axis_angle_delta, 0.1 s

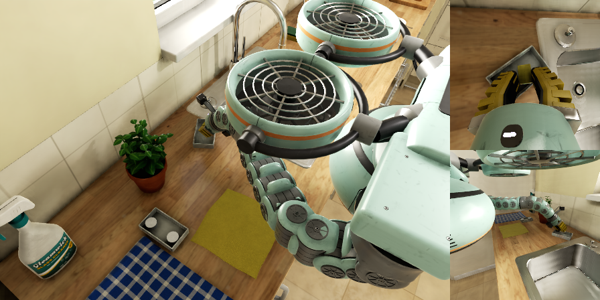R -3 -564 971, -24 -61 -75, -96 2 29, 22. Camera 600 -97 1725, -55 -36 -76, -56 83 1

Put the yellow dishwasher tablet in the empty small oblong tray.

position: -0.3 -0.6 -0.5; rotation: 0.00 0.02 -1.00 0.2; gripper: 1.8
